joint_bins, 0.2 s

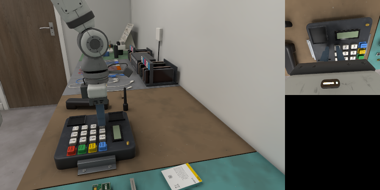R joints 4 27 129 -2 24 11, 459 -31 56, 1 -1 -100, -24 -97 1, 23. Torso joints 489. Base. Camera 370 -506 339, 39 83 -40, 90 -43 0

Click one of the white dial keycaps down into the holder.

128 126 128 128 130 128 54 128 128 128 128
